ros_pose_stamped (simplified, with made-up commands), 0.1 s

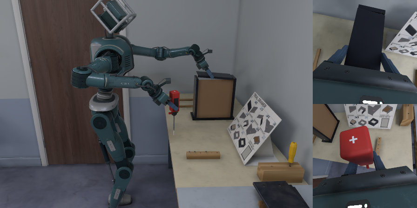R 391 -398 290, 68 25 -69, 34 -94 -1, 42. L 680 101 324, 58 3 -81, -2 -100 -5, 95. Base. Camera 283 -1734 829, 1 93 -36, 100 -2 -1
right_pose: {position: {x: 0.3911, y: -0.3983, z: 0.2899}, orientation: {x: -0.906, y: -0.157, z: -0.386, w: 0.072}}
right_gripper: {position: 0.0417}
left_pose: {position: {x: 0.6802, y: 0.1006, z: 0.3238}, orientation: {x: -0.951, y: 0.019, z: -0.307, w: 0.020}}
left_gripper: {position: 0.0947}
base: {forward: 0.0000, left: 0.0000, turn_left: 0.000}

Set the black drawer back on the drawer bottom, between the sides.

right_pose: {position: {x: 0.3905, y: -0.3981, z: 0.2910}, orientation: {x: -0.906, y: -0.157, z: -0.387, w: 0.072}}
right_gripper: {position: 0.0320}
left_pose: {position: {x: 0.6798, y: 0.1033, z: 0.3248}, orientation: {x: -0.951, y: 0.017, z: -0.308, w: 0.021}}
left_gripper: {position: 0.0850}
base: {forward: 0.0000, left: -0.0001, turn_left: 0.000}
